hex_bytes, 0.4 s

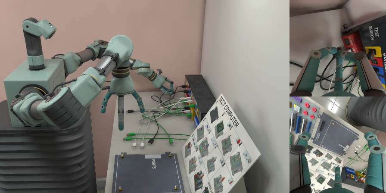R -81 501 961, 0 100 0, -2 0 100, 142, tips 0 -82 147, 71 41 147, -71 41 147. L 163 753 1755, 73 67 14, 66 -74 12, 7, tips 0 5 141, 14 -2 144, -15 -3 144. Base. Camera 805, 0 41 91, 100 0 0

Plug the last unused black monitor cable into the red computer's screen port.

8008008008008008000008008008008008008008008008007D88599A474676B89AF208008008008007F47FF8017F380B800800800
